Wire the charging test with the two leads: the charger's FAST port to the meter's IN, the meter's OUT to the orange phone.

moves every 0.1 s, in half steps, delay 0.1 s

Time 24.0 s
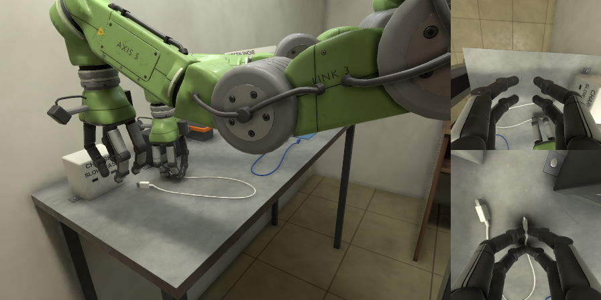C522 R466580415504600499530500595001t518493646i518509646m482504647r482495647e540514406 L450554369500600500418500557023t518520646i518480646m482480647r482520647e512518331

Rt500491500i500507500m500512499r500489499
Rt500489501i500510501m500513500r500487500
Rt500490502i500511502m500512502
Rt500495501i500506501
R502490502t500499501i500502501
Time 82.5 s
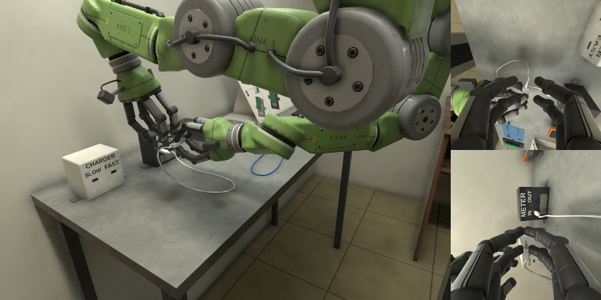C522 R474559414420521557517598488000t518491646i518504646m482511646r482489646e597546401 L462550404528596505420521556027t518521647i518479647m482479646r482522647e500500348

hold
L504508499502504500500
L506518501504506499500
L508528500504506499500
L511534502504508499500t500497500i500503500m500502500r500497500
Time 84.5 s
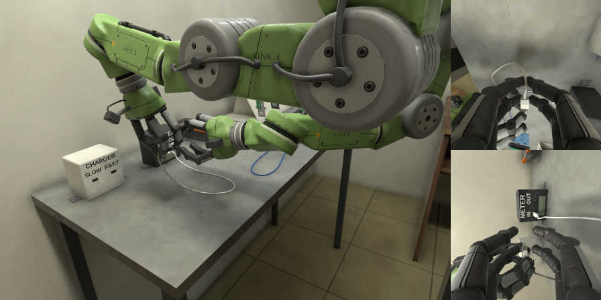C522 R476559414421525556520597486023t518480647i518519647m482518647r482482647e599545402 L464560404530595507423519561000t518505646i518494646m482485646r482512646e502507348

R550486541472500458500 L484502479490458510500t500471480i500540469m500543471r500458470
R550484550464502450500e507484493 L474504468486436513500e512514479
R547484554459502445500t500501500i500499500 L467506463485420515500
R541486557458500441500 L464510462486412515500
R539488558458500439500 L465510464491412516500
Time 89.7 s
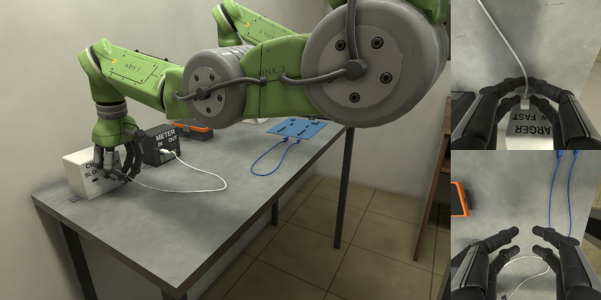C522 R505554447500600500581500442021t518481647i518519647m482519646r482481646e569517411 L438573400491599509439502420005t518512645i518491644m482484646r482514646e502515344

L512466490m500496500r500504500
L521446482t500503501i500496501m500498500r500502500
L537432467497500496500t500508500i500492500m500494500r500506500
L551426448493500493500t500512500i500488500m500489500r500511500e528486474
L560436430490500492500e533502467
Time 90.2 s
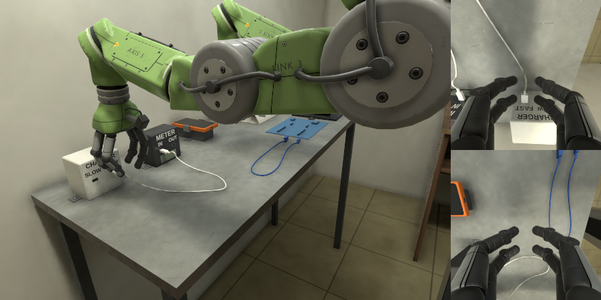C522 R505554447500600500581500442021t518481647i518519647m482519646r482481646e569517411 L443563396492599509440502420031t518524647i518477647m482476647r482524647e506512341

L560450420490500490500e534506465
L553464425490500490500e531500468
L542474439490500492500e524492475
L526484463e514492485
L513492481e503494495
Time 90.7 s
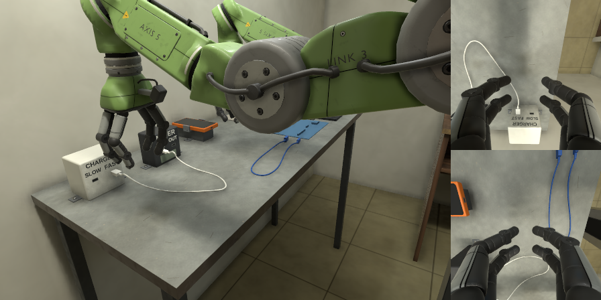C522 R505554447500600500581500442021t518481647i518519647m482519646r482481646e569517411 L457550377498600502440500420050t518533646i518467647m482467647r482533647e516513331

L505498493497500496500e498496500
hold
hold
hold
B500499500
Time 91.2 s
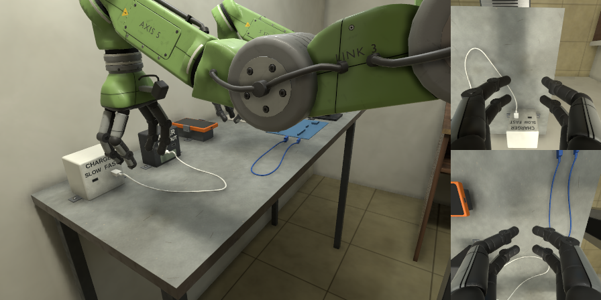C522 R505554447500600500581500442021t518481647i518519647m482519646r482481646e569517411 L459549375500600500440500420050t518533646i518467647m482467647r482534647e517512331

B499493500
B497482500
B494469500
R510500508 B492457500
B491449500
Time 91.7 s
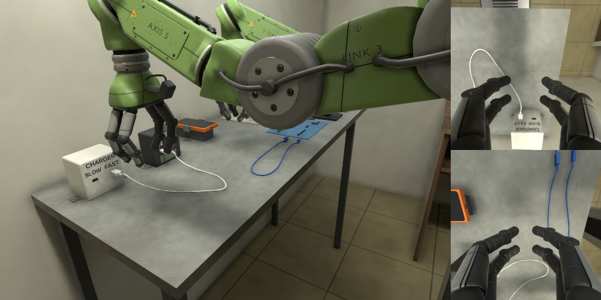C522 R511554453501600501582500442021t518481647i518519647m482519646r482481646e578517420 L465550381501600501440501420050t518533646i518467647m482467647r482534647e526512339

B491445500
B491445500
B491448500
B492455501
B494464500
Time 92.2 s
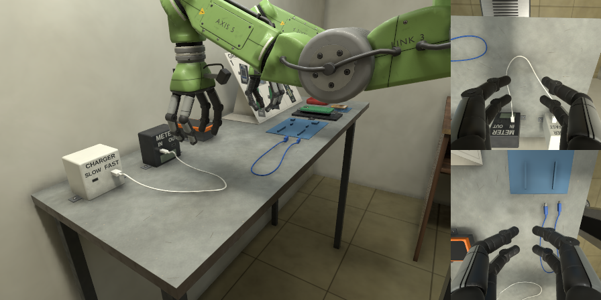C522 R532554473500600500581500442021t518481647i518519647m482519646r482481646e595517437 L486549401500600500440500420050t518533646i518467647m482466647r482534647e543512357

B496476500
B498488500
hold
hold
hold
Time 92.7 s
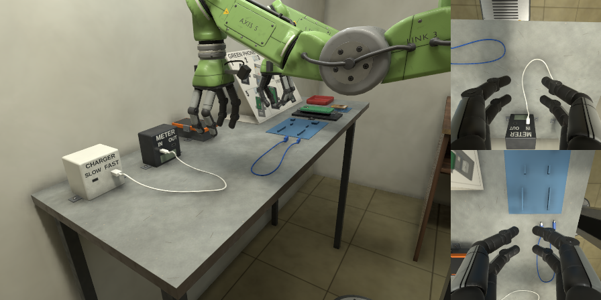C522 R540554481500600500582500442021t518481647i518519647m482519646r482481646e603517445 L494549409500600500440500420050t518533646i518467647m482466647r482534647e551512365

L504498499
hold
hold
hold
hold
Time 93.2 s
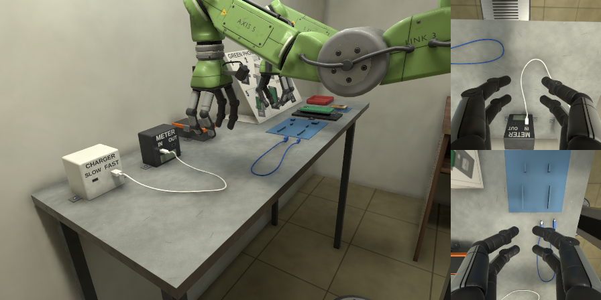C522 R539554481500600500582500442021t518481647i518519647m482519646r482481646e603517445 L493549409500600500440500420050t518533646i518467647m482466647r482534647e551512364

hold
R505506495500498500500 L499500496500512500500t500496500i500505500m500505500r500495500
R515516491500496500500 L499498496500528500500t500490500i500510500m500510500r500490500
R524530485500492500500e526512485 L497498494500550500500t500491500i500508500m500509500r500491500
R529540480500488500500 L495498493500570500500t500492498i500513497m500513497r500487497
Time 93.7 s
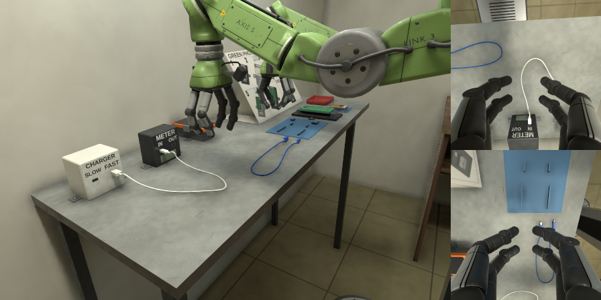C522 R541557480500600500583500444021t518481647i518519647m482519646r482481646e606519443 L492549408500600500428500430039t518527646i518473647m482472647r482528647e551513365

R532544478500488500500 L490498492500582500500t500499500i500502500m500502500r500498500
R532544478500490500500 L489500494500588500500t500497500i500504499m500505499r500496499
R525534483 L487500496500590502500t500487496i500517494m500518494r500482494
R516522489500498500500 L487498498500588502500t500500501i500500501m500500501r500500501
R509512494 L490498502500586500500t500497499i500505499m500505499r500495499
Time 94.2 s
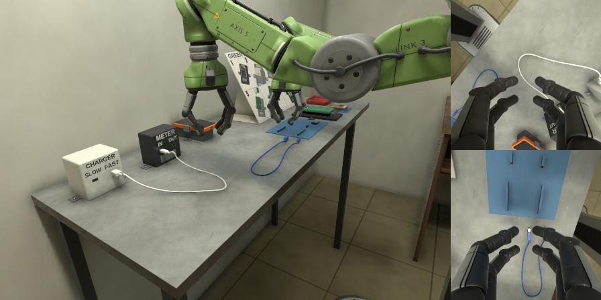C522 R548568475500600500587500451021t518481647i518519647m482519646r482481646e614525439 L489549407500600500400500503014t518516644i518486643m482487644r482513643e548515366

L491500504500582500500t500506503i500491504m500490504r500509504
L492500501500564500500m500494502
L496498501500544502500
L500498500500524502500t500501500
Li500499500m500499500r500501500
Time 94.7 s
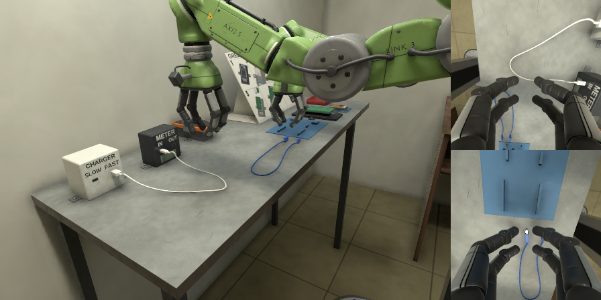C522 R549569474500600500587500451021t518481647i518519647m482519646r482481646e614525438 L487549408500600500419500558026t518521647i518480647m482479647r482520647e546515367

L502498500
hold
hold
R502508500502500500500
R504520501504500499500
R507532503504500497500
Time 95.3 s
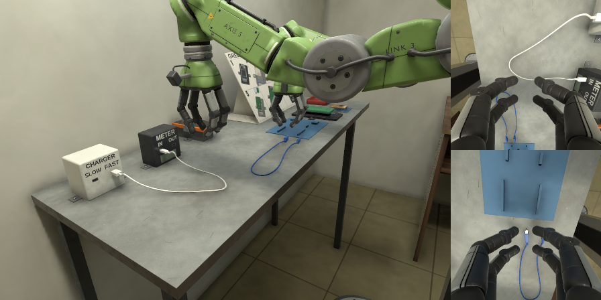C522 R549570474500600501587500451021t518481647i518519647m482519646r482481646e614526438 L487549408500600500420500559026t518521646i518479647m482479647r482521647e546515367

R507540503504500497500
R505540503504498499500
R504532501t500503500i500496500m500498500r500502500
R502518500502500500500t500505500i500494500m500496500r500504500
R502508500t500505500m500496500
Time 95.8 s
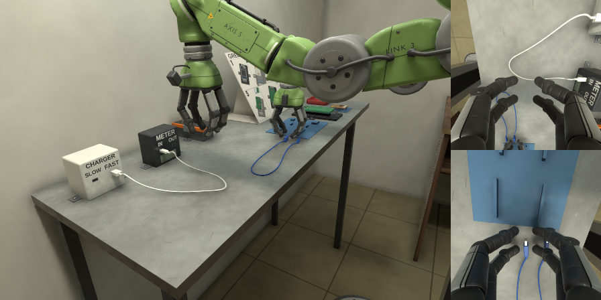C522 R550579475502600503588500452020t518482647i518518647m482518646r482481646e616530438 L487549408500600500419500559026t518521646i518479647m482479647r482521647e546515367

Rt500505500i500494499m500496500r500504500
Rt500505500i500494500m500496500r500504500
Rt500505500m500496500r500504500
Rt500505500i500495500m500496500r500504500
Rt500505500i500494499m500496500r500504500
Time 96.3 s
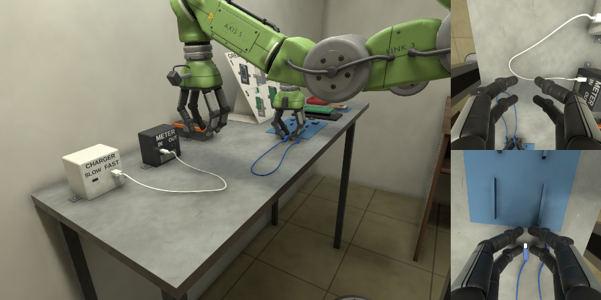C522 R550580475503600504588500452005t518490647i518511647m482513646r482487646e616531437 L487549408500600500419500559026t518521646i518479647m482479647r482521647e546515367

Rt500504500i500494499m500495500r500505500
R502496498t500505497i500491496m500492496r500508496
R502488498500500502500t500516490i500475485m500475486r500525486
R500468498503500504500t500526482i500463472m500462473r500538473
R495452497505502507500t500528481i500461469m500460470r500540470 L502498502
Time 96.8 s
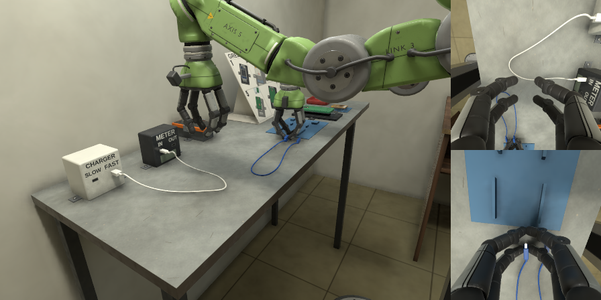C522 R550579475502600504588500452000t518495646i518506646m482510646r482490646e616530437 L487549408500600500419500559026t518521646i518479647m482479647r482521647e546515367

R484448493514502518500t500527482i500462470r500540471 L505498513502500498500
R469452485524504532500t500526482r500539472 L508496531501500494500
R454466480535506544500m500461472 L511494561502500489500
R441476477541506553500t500523484i500465474m500463475r500536475 L515492591504500487500
R432482476542506559500t500517489i500473482m500471483r500529483e539524489 L518490608503498485500e464458560
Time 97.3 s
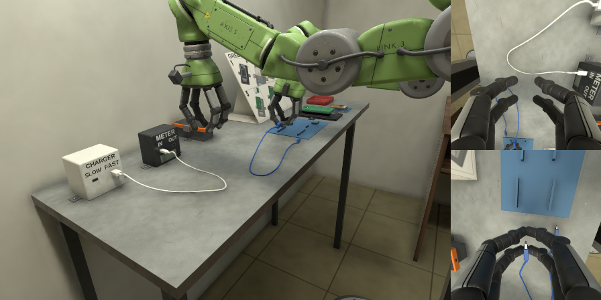C522 R543567473480595522583529452000t518496645i518505645m482509645r482491645e623533433 L488549415505600500419504559026t518521646i518479647m482479647r482521647e543511371

R430482476540506564500t500510493i500482489m500479489r500521489e535512493 L519490614503498483500e463448564
R432484476541504566500t500503497i500491495m500488495r500512495e540510499 L523494612505498483500e467448563
R434488476541502566500t500497500i500502500m500497499r500503499e531508504 L527498601505498485500e473462560
R436490475538500564500 L531504580505498485500
R440490475535498559500t500498500 L531510559505498485500
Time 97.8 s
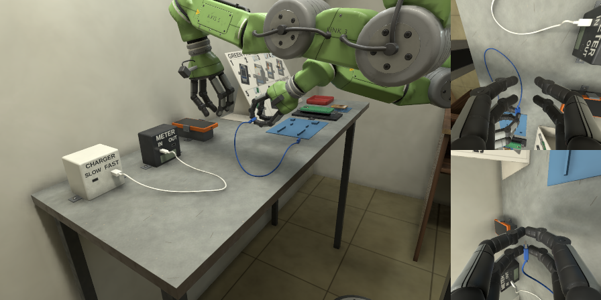C522 R522562468439557555548582469000t518493644i518505645m482510646r482490646e637539433 L494548445520598502420515558026t518521646i518479647m482479647r482521647e533499388

R454492480526498542500t500504498i500493497m500489496r500511496 L525512538504500489500
R469496487517498527500t500517491i500477486m500473485r500527485 L516508519503500495500
R484498493t500526483i500465473m500460472r500540472 L509504506504498497500
R497498496503498504500t500520487i500472480m500466478r500534478
R502498498t500513492i500481488m500474485r500525486
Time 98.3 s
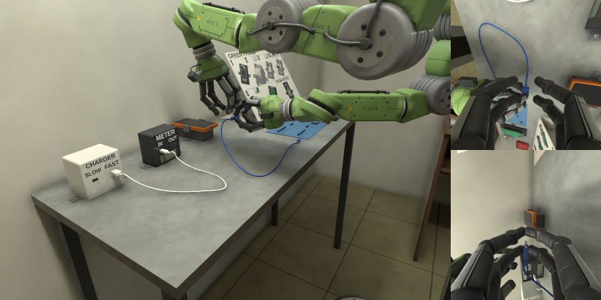C522 R511559464425521562517598488000t518495643i518504643m482509646r482491645e635543434 L499550455529596505421521558026t518521646i518479647m482479647r482521647e532498393

Rt500506497i500490495m500483492r500516493
Rt500498500i500500501m500493497r500507497
Rt500496501i500504502m500497499r500503499
Rt500496501r500503499
Rt500498501
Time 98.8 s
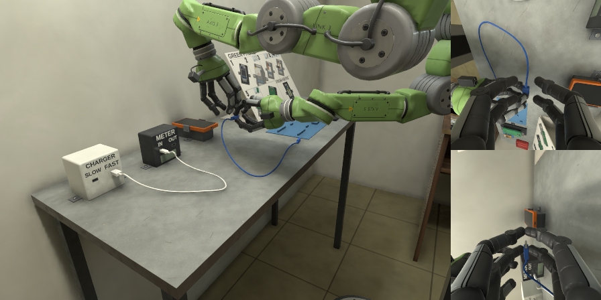C522 R511559464424521562517598488000t518492644i518506645m482510646r482490646e635543434 L499550455529596505421521558026t518521646i518479647m482479647r482521647e531498393

Rt500511495i500485492m500480490r500519491
Rt500523487i500470479m500466478r500534478
Rt500527483i500465472m500459470r500541470
Rt500518489i500474482m500467479r500533479
Rt500511494i500483490m500475487r500524487
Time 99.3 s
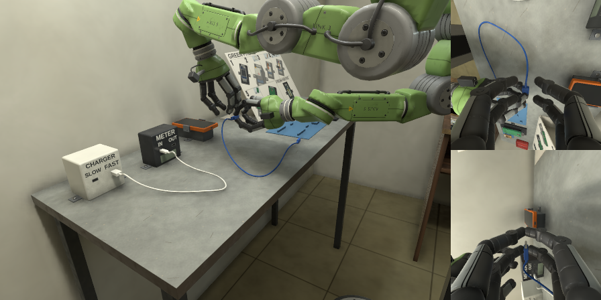C522 R511559464424521562517598488000t518495643i518504643m482509645r482491645e635543434 L499550455529596505421521558026t518521646i518479647m482479647r482521647e531498393

Rt500504497i500492496m500484493r500515493 L502498500
Rt500497501i500502501m500494498r500506498
Rt500495501i500505502m500497499r500503499
Ri500505502
Rt500504498i500495498m500489495r500511495
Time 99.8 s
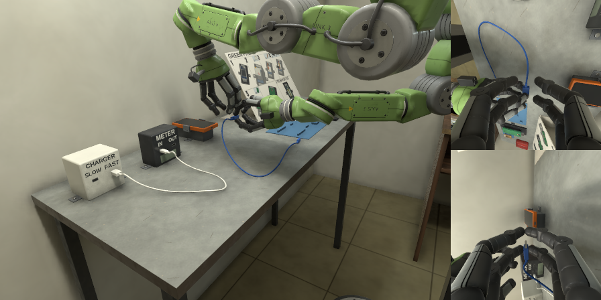C522 R511559464424521562517598488001t518491644i518507644m482511646r482489646e635543434 L499550455529596505421521558026t518521646i518479647m482479647r482521647e531498393

Rt500517492i500477487m500473485r500527485
Rt500527484i500464473m500460471r500539472 L502500498
Ri500468476m500461473 L504506497
Rt500516491i500476484m500469481r500531481 L506514499
Rt500509495i500484491m500477488r500523488 L508524500500502500500
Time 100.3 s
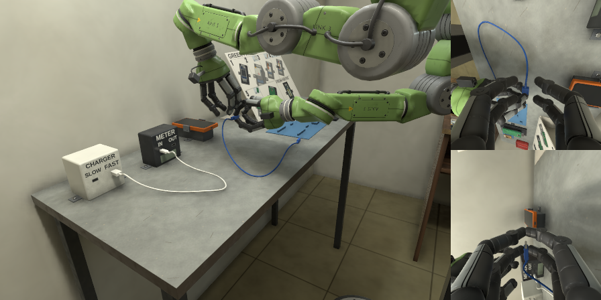C522 R511559464424521562517598488000t518495642i518505643m482509645r482491645e635543434 L500552455529596505421521558026t518521646i518479647m482479647r482521647e532499393

Rt500502498i500494497m500486494r500514494 L510532500502502500500
Rt500495502i500504502m500496499r500504499 L510532500
Rt500495502i500505502m500497499r500503499 L510526500t500499500i500502500m500502500r500498500
L508514499t500495500i500505500m500506500r500494500
Rt500507497i500490495m500484493r500516493 L504506499500500500500i500505500
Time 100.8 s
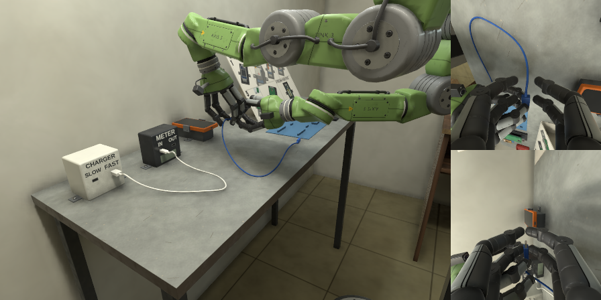C522 R511559464424521562517598488003t518490644i518509645m482511646r482489646e635543434 L502559455530595505422521559024t518520646i518480647m482480647r482519647e533504393

Rt500520489i500472483m500468481r500531482 Lt500495500i500506500m500506500r500494500
Rt500528483i500463473m500459470r500540471 Lt500495500i500506500m500506500r500494500
Rt500521488i500472481m500464476r500535477 Lt500495500i500506500m500506500r500494500
Rt500515491i500478486m500470482r500529482 Lt500495500i500506499m500501499r500499499
Rt500509494i500485491m500476487r500523487 Lt500495500i500506500
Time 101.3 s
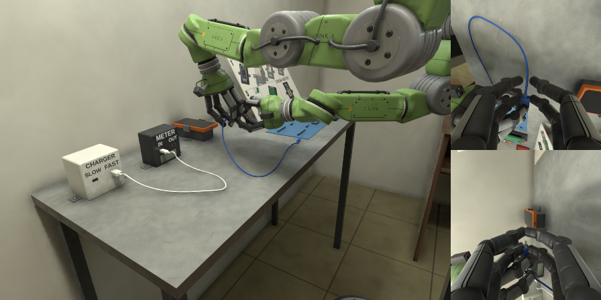C522 R511559464424521562517598488000t518495643i518504643m482509646r482491645e635543434 L502559455530595505422521559007t518512646i518489647m482485648r482514648e533504393

Rt500495499i500502499m500492495r500508495 Lt500495500i500505500
Rt500483502i500518504m500506500r500494500 Lt500495500i500505500
R504498499t500482503i500521505m500510501r500491501 Lt500495500i500504500
R514496501498500498500t500487504i500517505m500510502r500490502 L499498496t500495497i500509495m500510496r500490496
R525494503493500493500t500496502i500507502r500493502 L499498494500496500500t500489493i500519489m500520491r500480491
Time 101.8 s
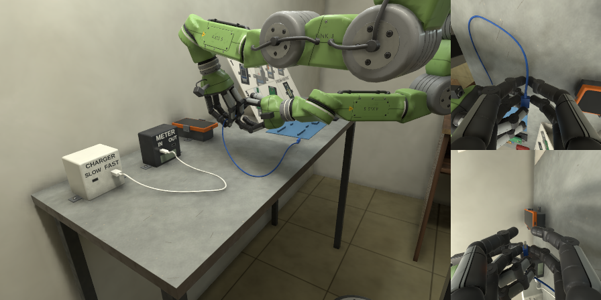C522 R511559464424521562517598487026t518478645i518520646m482515646r482485646e635543434 L502559455530595505422521559000t518506647i518493647m482484647r482515647e533504393

R537490511484500479500t500501500i500501500m500502500r500498500 L491500485496482503500t500497497i500508495m500509497r500491497
R546486518473502466500t500503500i500498500 L479502473491466508500t500499500i500503499m500505499r500496499
R547486524465500456500r500501500 L466504458488446512500t500500499i500502499
R544486528459500447500t500502501i500498500 L455506445485426515500t500499499
R542484529457498443500i500498499 L448508441487416517500
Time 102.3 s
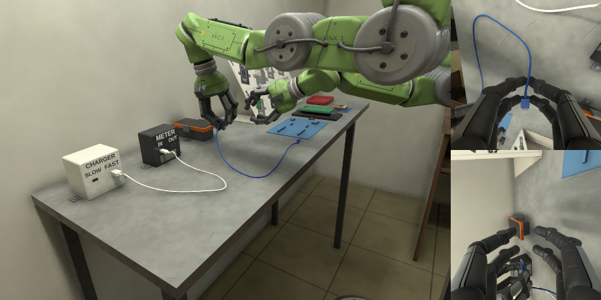C522 R524557470439560551548580463027t518479646i518522647m482519646r482481647e637537432 L494561447519598507404517521000t518508646i518495646m482485647r482514646e535506386

R540486531455498443500t500501500 L444510441489412518500
R541488533453498444500t500501500 L447514447493412518500
R541490535452500442500t500501500i500499500 L451518454497412517500
R542488537457500445500t500501500 L454528472501416516500
R539488535460500450500t500501500i500499500 L462538491503424516500
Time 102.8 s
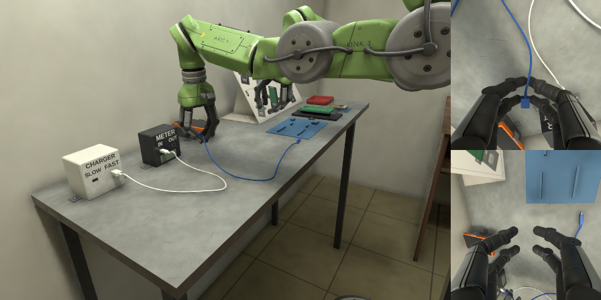C522 R534555477475595519576531443024t518480647i518520646m482519646r482481647e618527435 L480565434499600509415504448000t518508646i518495646m482485647r482514646e538509378

R534492528471500463500i500499500 L469538508504444511500
R526494520481500475500 L477532517503464507500
R516498509492500487500 L486520515503482506500t500497499
R507498503 L494508509
hold
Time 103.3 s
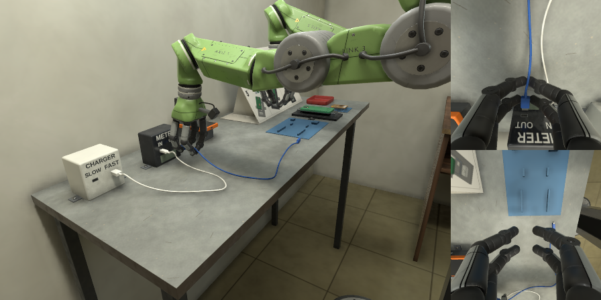C522 R541554482499600500581500441022t518481647i518519646m482519646r482481647e606514444 L473573436488599509441500419000t518508646i518495646m482485647r482514646e538513379

hold
hold
L502500500
hold
hold
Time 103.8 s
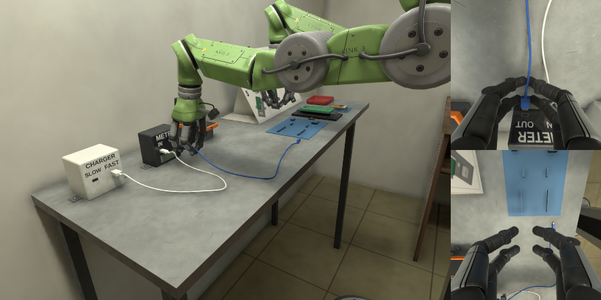C522 R541554483500600500581500441022t518481647i518519646m482519646r482481647e605514444 L472573437488599509440500420000t518507646i518494646m482485647r482514646e537513379

hold
L498498502500500498500
L493498505i500504498
L489498506500500498500
L489498508501500496500
L489498508
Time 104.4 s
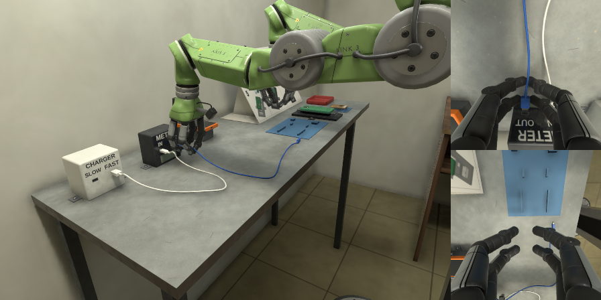C522 R541554482499600500581501441022t518481647i518519646m482519646r482481647e605514444 L471573438489599509440501420000t518507646i518495646m482485647r482514646e535512381

L489498506
L491498506
L489496508500500502500
L489498508
L491498506
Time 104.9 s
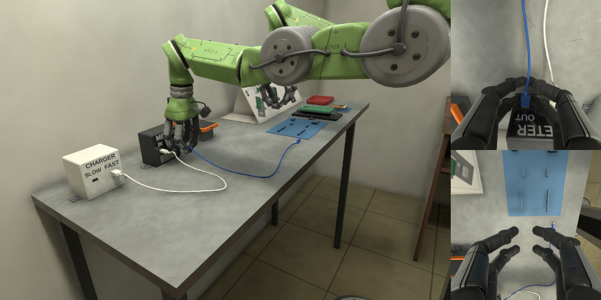C522 R541554482499600500581501441022t518481647i518519646m482519646r482481647e605514444 L467573441491599509440502420000t518507646i518495646m482485647r482514646e531510384

L494498503t500498499i500503499
hold
L504498497
Lt500487494i500519490m500521490r500479490
Lt500477487i500533478m500536479r500465479
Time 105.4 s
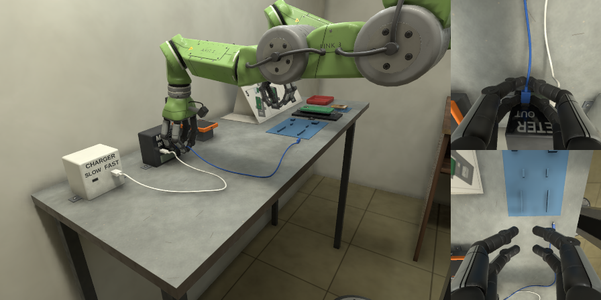C522 R541554483499600500581500441022t518481647i518519646m482519646r482481647e605514444 L466573441490599509440502420000t518507646i518494646m482485647r482514646e531510384

Lt500472481i500539469m500542470r500458470
Lm500541471r500459471
Lt500476484i500534474m500538475r500462475
Lt500483489i500527482m500531483r500469483
Lt500490494i500518489m500522490r500478490
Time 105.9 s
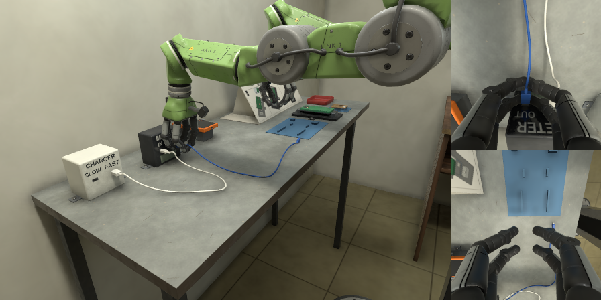C522 R541554483499600500581500441022t518481647i518519646m482519646r482481647e605514444 L467573441490599509440502420000t518505645i518496645m482487646r482512646e531510384

Lt500497497i500508495m500513495r500487495
L504500497503500504500t500503500i500498500m500504499r500496499
L504502497505500507500
L504502499506500509500t500501500
L502502500506498509500t500488494i500516491m500521490r500479490
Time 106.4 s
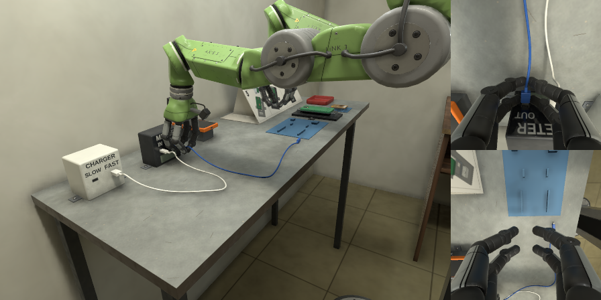C522 R541554483500600500581500441022t518481647i518519646m482519646r482481647e605514444 L467573441487598512440502420000t518509645i518494645m482486647r482514647e532511383

L498502500505498505500t500477487i500531479m500536479r500465479
L494500503t500472483i500537472m500542471r500458471
L493498505
L491496508
hold
